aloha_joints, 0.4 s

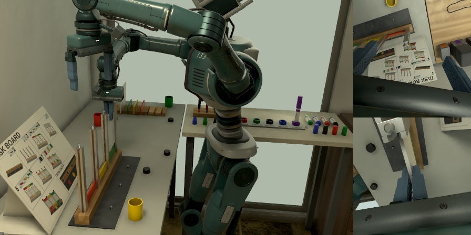R joints 97 21 -100 95 -84 82 -2, 452 -42 227, 0 0 -100, 96 -27 0, 4. L joints 142 40 -133 67 -54 101 151, 496 355 489, 0 0 -100, 70 71 0, 110. Torso joints 484. Base. Camera 463 1306 763, -19 -91 -37, -98 19 3
[2.485, 0.704, -2.314, 1.171, -0.947, 1.771, 2.634, 1.00, 1.697, 0.361, -1.743, 1.649, -1.461, 1.437, -0.030, 0.04, 0.484, 0.000, 0.000, 0.000]

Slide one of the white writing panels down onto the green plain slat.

[2.485, 0.704, -2.314, 1.171, -0.947, 1.771, 2.634, 1.00, 1.669, 0.358, -1.760, 1.647, -1.490, 1.411, -0.026, 0.00, 0.484, 0.000, 0.000, 0.000]
